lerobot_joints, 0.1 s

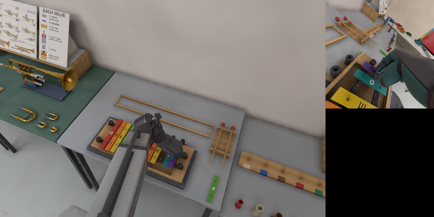R joints -34 72 60 -40 -83 113, 543 184 85, 7 -3 -100, 35 -93 6, 4, tips 16 39 120, 22 55 121, 6 62 123, -8 29 64, -17 31 57. Torso joints 701. Base. Camera 130 -120 1000, 48 44 -76, 68 -73 1
{"j1.pos": -34.0, "j2.pos": 72.5, "j3.pos": 60.0, "j4.pos": -39.9, "j5.pos": -82.7, "j6.pos": 113.2, "grip.pos": 5, "thumb_x.pos": 15.8, "thumb_y.pos": 39.0, "thumb_z.pos": 119.9, "index_x.pos": 22.3, "index_y.pos": 55.2, "index_z.pos": 120.8, "middle_x.pos": 5.6, "middle_y.pos": 61.6, "middle_z.pos": 123.1, "ring_x.pos": -7.7, "ring_y.pos": 29.1, "ring_z.pos": 63.6, "little_x.pos": -17.5, "little_y.pos": 30.8, "little_z.pos": 56.8, "t1.pos": 701.0, "forward.pos": 0.0, "left.pos": 0.0, "turn_left.pos": 0.0}

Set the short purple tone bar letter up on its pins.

{"j1.pos": -34.0, "j2.pos": 72.3, "j3.pos": 60.9, "j4.pos": -39.9, "j5.pos": -82.5, "j6.pos": 113.3, "grip.pos": 0, "thumb_x.pos": 16.7, "thumb_y.pos": 46.1, "thumb_z.pos": 117.0, "index_x.pos": 22.3, "index_y.pos": 55.3, "index_z.pos": 120.8, "middle_x.pos": 5.4, "middle_y.pos": 55.3, "middle_z.pos": 120.5, "ring_x.pos": -8.0, "ring_y.pos": 29.3, "ring_z.pos": 62.4, "little_x.pos": -16.9, "little_y.pos": 30.8, "little_z.pos": 57.3, "t1.pos": 701.0, "forward.pos": -0.1, "left.pos": -0.2, "turn_left.pos": 0.0}
